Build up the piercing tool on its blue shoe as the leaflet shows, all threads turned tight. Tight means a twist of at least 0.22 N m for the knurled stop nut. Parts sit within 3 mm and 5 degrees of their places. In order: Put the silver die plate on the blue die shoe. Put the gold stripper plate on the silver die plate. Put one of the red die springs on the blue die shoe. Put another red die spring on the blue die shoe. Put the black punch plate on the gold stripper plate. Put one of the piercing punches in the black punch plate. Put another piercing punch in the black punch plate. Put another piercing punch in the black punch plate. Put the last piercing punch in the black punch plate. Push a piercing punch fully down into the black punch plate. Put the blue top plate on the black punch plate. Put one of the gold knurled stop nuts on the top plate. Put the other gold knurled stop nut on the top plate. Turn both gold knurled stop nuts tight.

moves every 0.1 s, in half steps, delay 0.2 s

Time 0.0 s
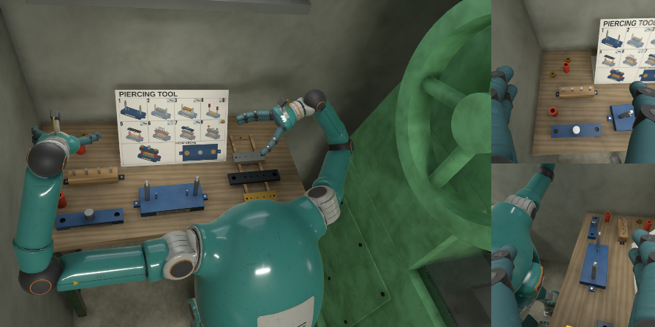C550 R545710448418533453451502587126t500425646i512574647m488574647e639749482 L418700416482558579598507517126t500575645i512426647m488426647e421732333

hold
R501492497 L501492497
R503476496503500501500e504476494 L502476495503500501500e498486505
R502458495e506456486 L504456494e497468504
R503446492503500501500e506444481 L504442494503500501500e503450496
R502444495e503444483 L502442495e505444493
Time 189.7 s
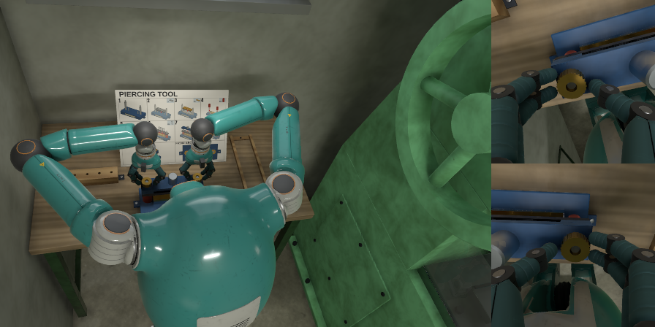C550 R506768445500600500595500533035t500473645i512525646m488525647e572705479 L465769433499600500600501500035t500527646i512474647m488474646e396713404

hold
hold
R500500500500504500500t500504500i500496500m500495500 L500500500500504500500t500494500i500506500m500505500
R500500500500508500500 L500500500500510500500
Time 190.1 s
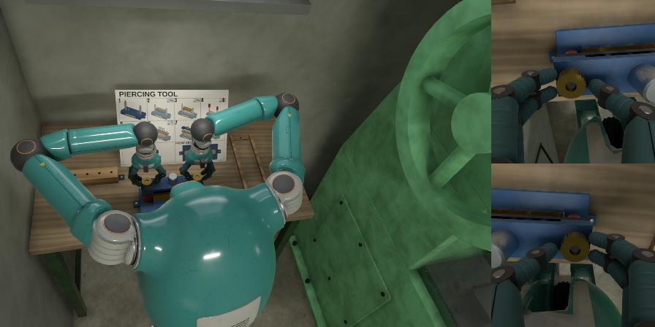C550 R506768445500600500594500533035t500473645i512525646m488525647e572705479 L465769434499600500599501512035t500527646i512474647m488474646e396712404

R500500500500520500500t500504500i500496500m500495500 L500500500500520500500t500494500i500506500
R500500500500538500500t500504500i500496500m500500499 L500500500500538500500t500494500i500501500m500500501
R500500500500568500500t500504500i500496500 L500500500500570500500t500492497i500507497m500505498
R498500501500596500500t500503499i500497499m500495498e501488497 L499500498500596500500t500485493i500513495m500512496
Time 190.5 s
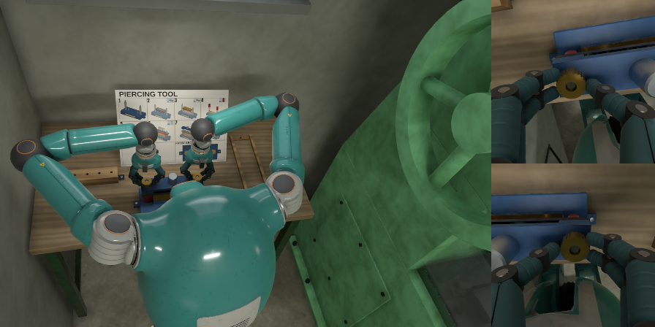C550 R506768445500600500598500522029t500477645i512522646m488523647e572705479 L465769433499600500600501501027t500522646i512478647m488477647e396713404

R500500500500610500500t500511496i500492497m500488497 L499500498500610500500t500479490i500519493m500518493
R500500500500612500500t500514495i500489496m500485496 L499500498500614500500i500517494m500516494
R500500500500612500500 L498500501500612500500
R498498501500612500500t500515494i500488496m500486496e498484496 L498498501502612499500m500516495
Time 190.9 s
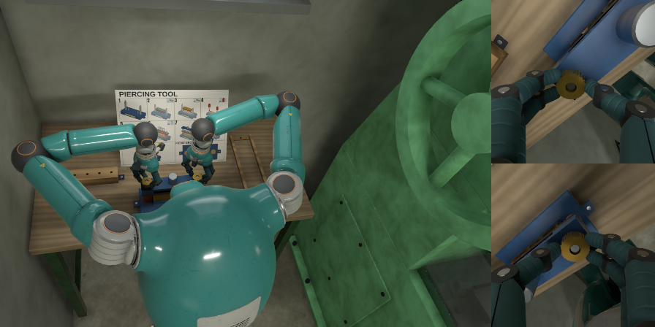C550 R506768445500600500588500453026t500479645i512521646m488522646e573703479 L465769433499600500576500435024t500520645i512479646m488479646e397714404

R498500501502612499500t500517493i500486495m500485495 L498498501502614499500t500479491
R498500501502610499500t500519492i500485495m500484495 L498498501500612500500
R500498500500612500500 L499498503500612500500e500498500
R500498500500612500500 L499500503500612500500
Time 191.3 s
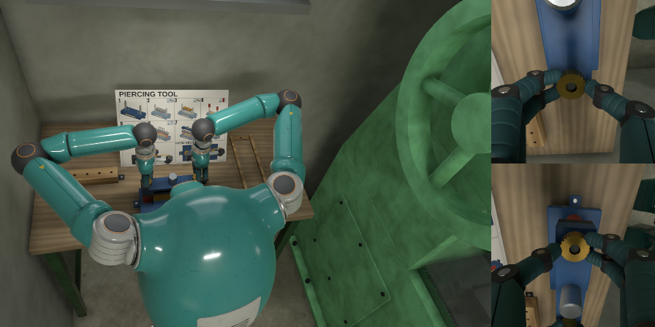C550 R506768445500600500524500403025t500479645i512521646m488521646e573701478 L464769433499600500502500400024t500520645i512480646m488479646e396715404

R497500499500612500500e498484496 L499498503502614499500
R497500499500612500500 L499498503500614500500
R497498499500612500500 L502500504500612500500
R498498501500612500500 L502500504500614500500
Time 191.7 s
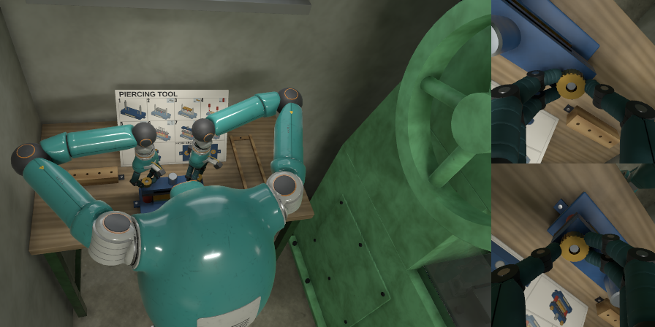C550 R506768445500600500445500417024t500479645i512520646m488520646e573699478 L464769433499600500427499432024t500520645i512480646m488479646e396716404

R498498501500612500500 L502498504501614497500
R498498501502612499500e496482496 L502498504502614499500
R497498499502614499500 L504498503500614500500
R498498501500612500500 L504498503500612500500
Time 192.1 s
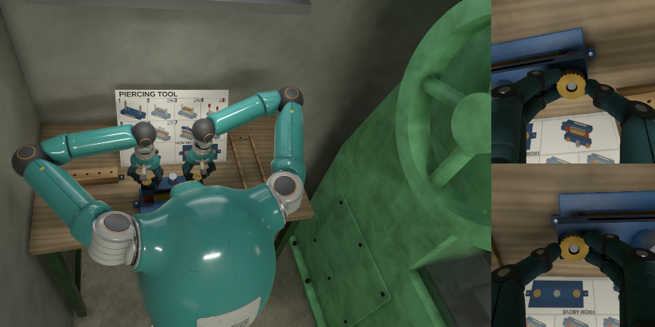C550 R506768445500600499401500485024t500478645i512520646m488520646e573697477 L464769433500600500400500510024t500521645i512480646m488479646e396717404

R498500501500612500500e498484496 L504498503500614500500e501498502
R498498501502612499500 L504498500502614499500
R498498501502612499500 L504498500501612497500
R498500501500614500500 L504498500499614498500
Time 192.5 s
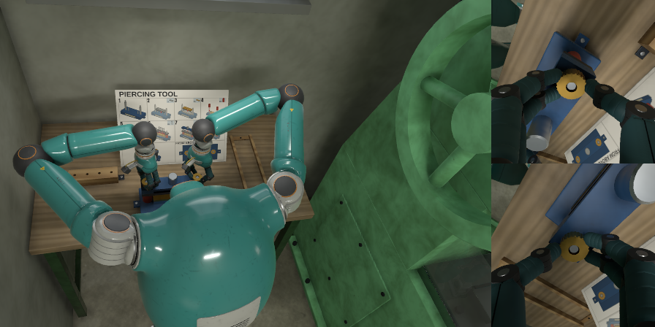C550 R506768444500600500422500563024t500478645i512519646m488520646e572694476 L464769434499600500441500581024t500521645i512480646m488479646e396718404

R498498501500612500500e497484495 L504498500500614500500
R498498501500610500500 L504500500502614499500
R498498501502612499500 L504498498502614499500
R498498501502612499500 L504498498500612500500
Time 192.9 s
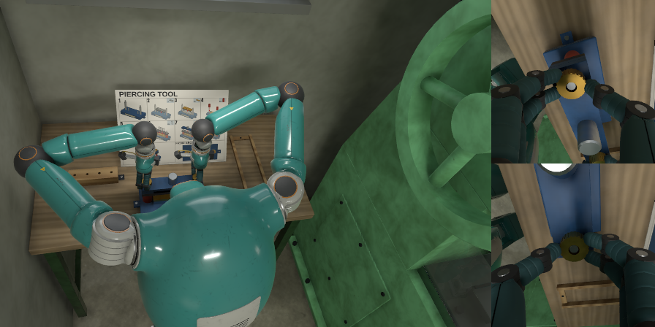C550 R506768444500600500494500600024t500478645i512519646m488520646e572691476 L464769434499600500520500598024t500520645i512480646m488479646e397719404

R498498501500594500500e497484495 L504500498500594500500e501496502
R498498501500572500500 L502498499500572500500
R498498501500540500500 L501498497500542500500
R500498500500514500500
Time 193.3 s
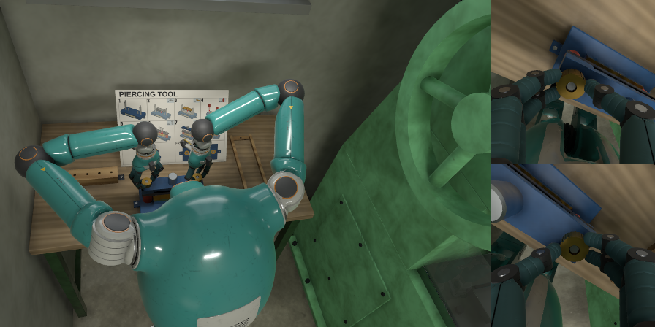C550 R506768445500600500564500577024t500479645i512520646m488520646e571688475 L464770434499600500582501558024t500520645i512480646m488479646e397720405

hold
hold
R500498500500492500500t500515494i500489496m500489496 L502498499500492500500t500484494i500512496m500512496
R500498500500482500500t500505498i500496499m500496499 L502498499500482500500t500494498i500504499m500504499
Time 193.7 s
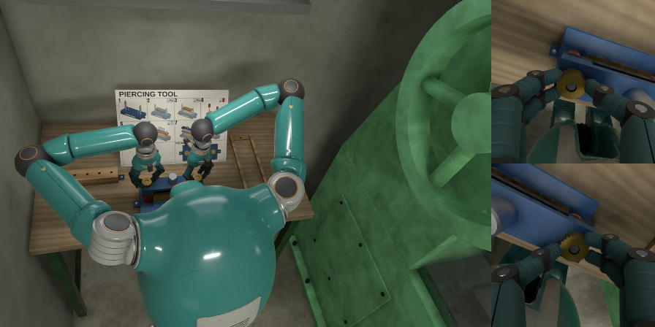C550 R506768445500600500572500569024t500479645i512520646m488520646e571687474 L464770434499600500588501547024t500520645i512480646m488479646e397719405

R500498500500466500500t500499500i500501500m500501500 L502498499500466500500t500501500i500499500m500499500
R500500500501450502500t500498500i500502500m500502500 L500500500500448500500t500502500i500498500m500498500
R500500500499424503500t500497500i500503500m500503500 L499500498500422500500t500503500i500497500m500497500
R502500499498400501500e502510504 L499500498500400500500t500503500
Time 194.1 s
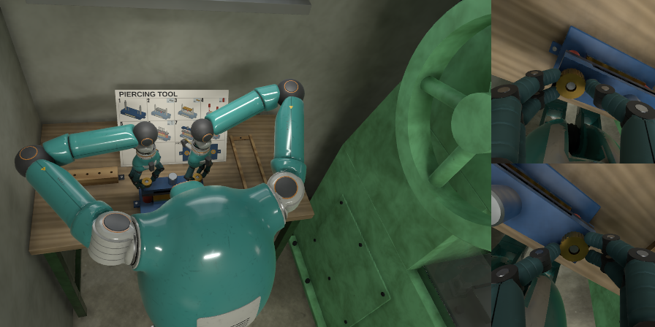C550 R506768445500600500558500581028t500477645i512521646m488522647e571688475 L464769434499600500578501562027t500522645i512478647m488477647e397719405

R502500499500390500500 L500500500500390500500
R502500499500388500500i500501500m500501500 L498500501500388500500t500502500i500499500
R502500499500388500500i500501500m500501500 L498498501500390500500
R500500500500388500500i500502500m500501500 L498500501500388500500i500499500
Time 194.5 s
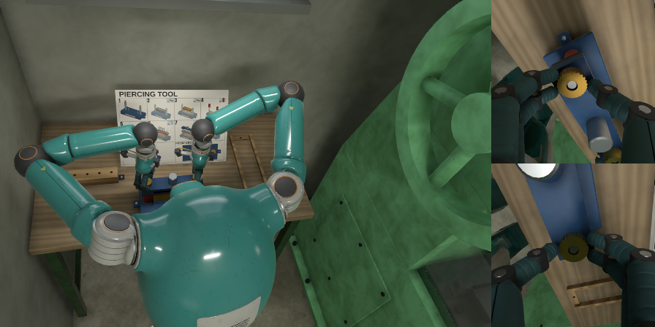C550 R506768445500600500489500599032t500474645i512523646m488524647e572690475 L464770434499600500516500599033t500525645i512476647m488475647e397719405

R501500502500388500500t500499500m500501500e503510501 L500500500500388500500
R501500502498388501500 L500500500500390500500
R500500500498388501500 L500500500499388498500
R500502500500390500500 L499502498499388498500
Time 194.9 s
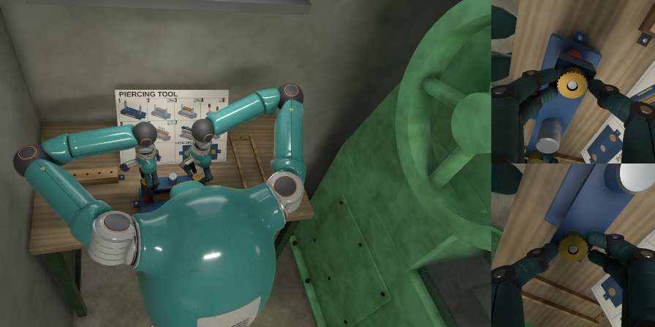C550 R506768445500600500419500558034t500474645i512525646m488525647e572693476 L464769434499600500437499578034t500526645i512475647m488475647e397718404

R499500503500388500500e499508503 L499498498500388500500
R500498500500388500500 L499498498498388501500
R500500500500386500500 L500500500498388501500
R500500500498386501500 L500500500500388500500e498490501
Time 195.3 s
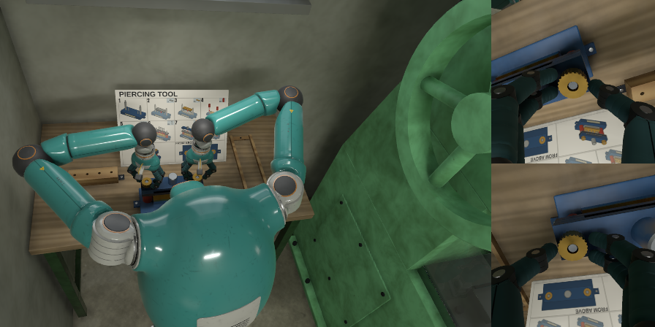C550 R506768445500600500402500479035t500473645i512525646m488525647e573696477 L464769433499600500400499507034t500526645i512475647m488475647e396718404

R499500503498388501500e502508504 L500500500500386500500
R499500503500390500500 L499500498500388500500
R498498501501386502500 L502498499500388500500
R499500498500388500500 L502500499500388500500
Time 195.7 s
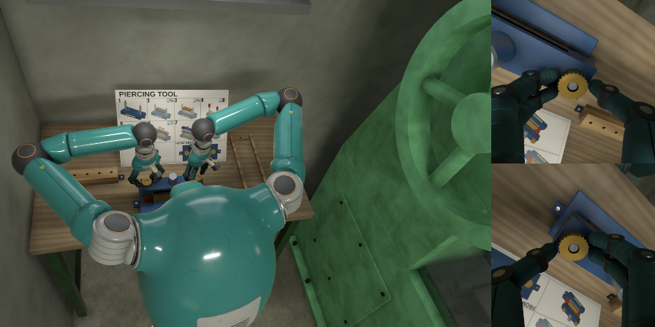C550 R506768445500600499450499413035t500473645i512525646m488525647e573699478 L464770433499600500428499430034t500526645i512475647m488475647e396716404

R499500498500388500500e498508501 L502500499500388500500
R498500501498388501500 L502500499500390500500
R498500501498388501500 L500500500499388498500
R499502498500388500500 L500502500499386498500
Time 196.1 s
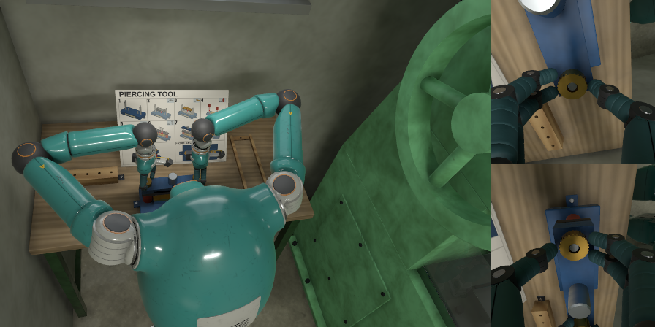C550 R506768445500600500531500405035t500473645i512525646m488525647e572701478 L464769433499600500503500400034t500526645i512475647m488475647e396715404

R499500498501386502500e498506501 L500500500500386500500
R500500500501390502500 L503498501498392501500
R500498500500408500500 L503498501500408500500
R499500498500428500500 L501500502500428500500
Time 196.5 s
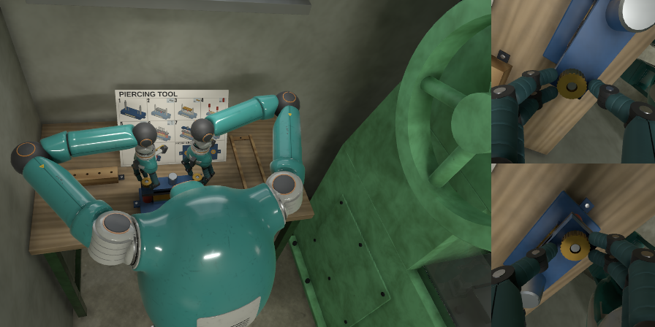C550 R506768445500600500591500459035t500473645i512525646m488525647e572704478 L464769433500600500576500435034t500526645i512475647m488475647e396715404

R499500498500460500500 L498500501500460500500
R500500500500486500500 L500500500500486500500
hold
hold
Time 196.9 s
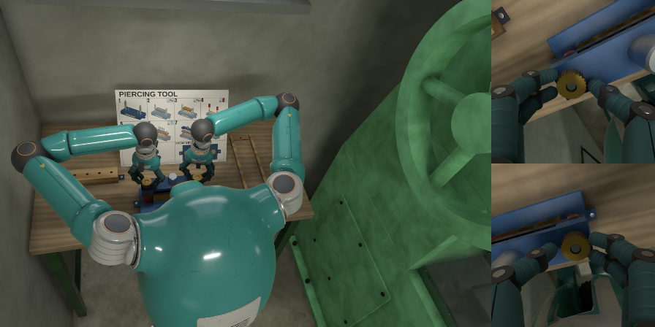C550 R506768445500600500600500502035t500473645i512525646m488525647e572705479 L465769433500600500597500474034t500526645i512475647m488475647e396714404

R500500500500504500500t500503500i500496500m500496500 L500500500500504500500t500496500i500505500m500504500
R500500500500508500500t500504500m500495500 L500500500500510500500t500495500m500505500
R500500500500522500500i500496500m500495500 L500500500500522500500t500495500i500505500m500505500
R500500500500540500500t500504500i500501500m500500499 L500500500500538500500t500495500i500501500m500500499
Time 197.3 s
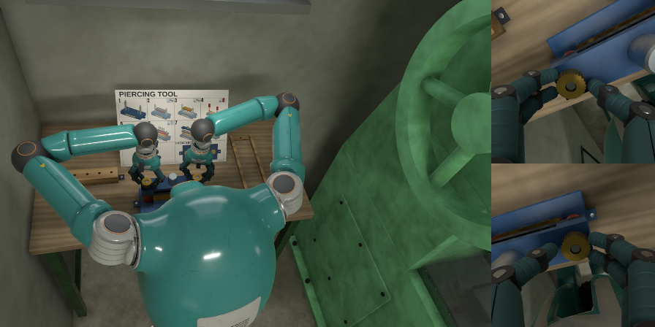C550 R506768445500600500600500500032t500475645i512524646m488524647e572705479 L465769433500600500596500472031t500524645i512477647m488476647e397714404

R500500500500572500500t500504500i500501500m500501499e500488500 L499500498500570500500t500496499i500504499m500504499
R500500500500600500500t500499500i500499500m500499499 L499500498500600500500t500488496i500510497m500510497
R501500502500612500500t500506498i500492498m500491498 L497500499500612500500t500481492i500517494m500517495e499500498
R501500502500618500500t500514495i500486496m500486497 L498500501500616500500t500479491i500517494m500517494
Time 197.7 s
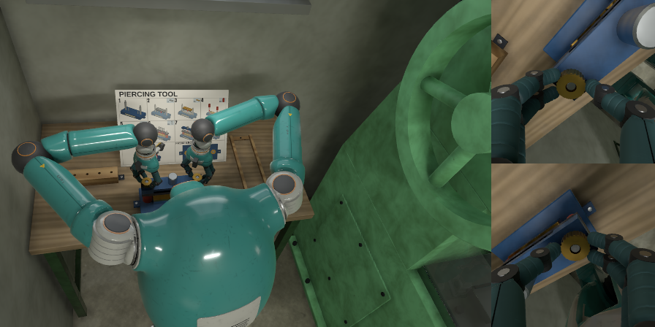C550 R506768445500600500592500460029t500478645i512524647m488524646e572704479 L465769433500600500578500437027t500521646i512478647m488477646e396715404

R500500500500618500500t500517493i500485495m500485495 L498500501500614500500t500478491i500517494m500517494
R500500500499618498500i500487496m500486496e499486498 L498500501502614499500
R500500500499618498500t500517493i500487496 L498500501502616499500
R500500500502616499500t500519492i500485495m500485495 L498500501500616500500
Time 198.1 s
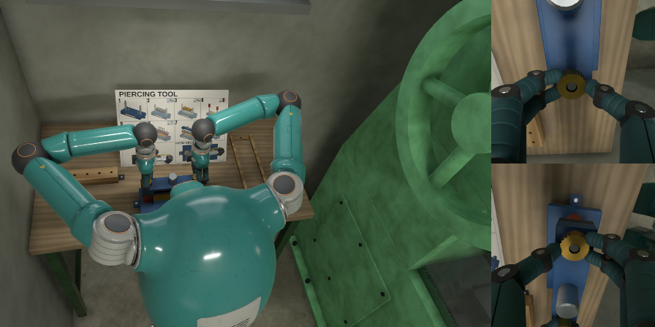C550 R506768445500600500529500404025t500479645i512521646m488520646e573702478 L464770433499600499503500400024t500521645i512480646m488479646e396715404

R500500500502616499500t500520492m500484495 L499500503500616500500
R499500498500618500500e500484496 L499500503502616499500e500498500
R499500498500618500500t500518493i500487496m500486496 L501500502502616499500
R499500498500616500500t500520492i500485495m500485495 L502500504500616500500
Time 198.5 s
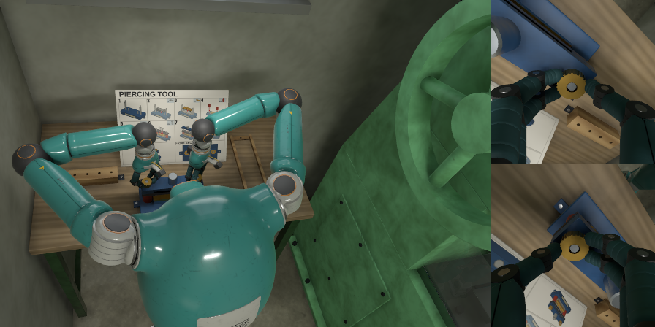C550 R506768445500600500445500416024t500479645i512521646m488520646e573700478 L464770433500600499426499433024t500521645i512481646m488480646e396717404

R499500498500616500500 L502500504500614500500
R499500498500618500500e498484496 L502500504502614499500
R497500499500616500500i500486495 L504500503502614499500
R497500499500618500500 L504500503502618499500
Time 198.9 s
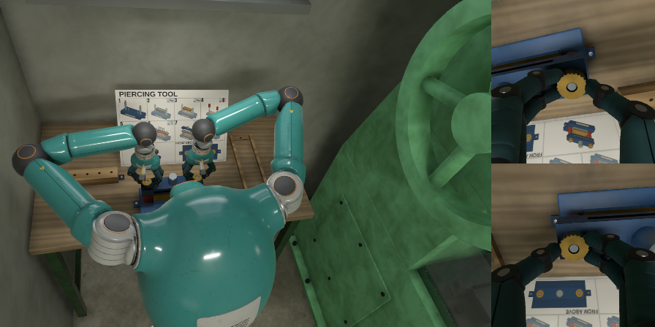C550 R506768445500600500401500488024t500479645i512520646m488519646e573697477 L464770433499600500401499512024t500521645i512481646m488480646e396717404

R497500499500618500500 L504500503500616500500
R497500499500614500500e496484496 L504500503500612500500
R497500499500598500500 L504500500499598498500
R497500499500576500500 L504500500501576497500e500496500
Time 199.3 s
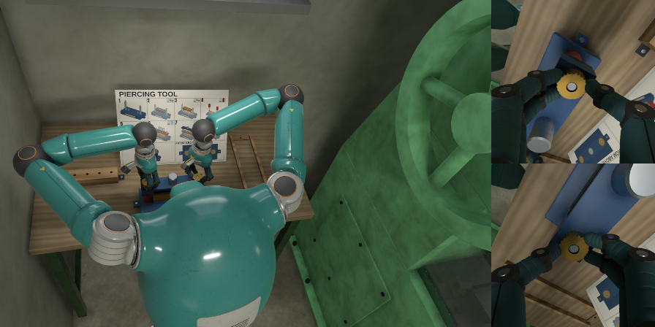C550 R506768445500600500427500568024t500479645i512520646m488520646e573694477 L464770434499600500444500583024t500521645i512480646m488480646e396718404

R497500499500542500500 L504500500502542499500
R498500501500516500500 L504498500500516500500
hold
hold
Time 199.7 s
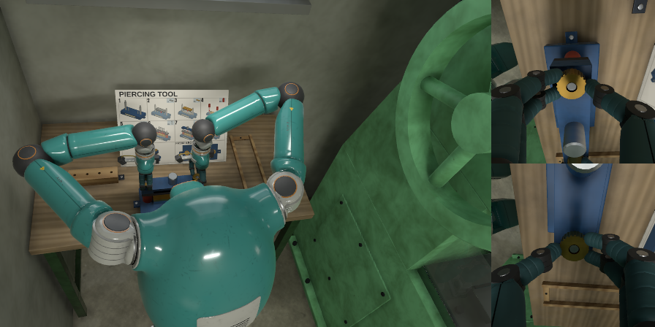C550 R506768444500600500465500594024t500479645i512520646m488520646e572692476 L464770434499600500486500599024t500521645i512480646m488480646e396718404

R498500501500520500500 L504500500502518499500
R497500499500538500500 L504500500502538499500
R497500499500544500500 L504498500499546498500
R498500501500546500500 L504500500499548498500
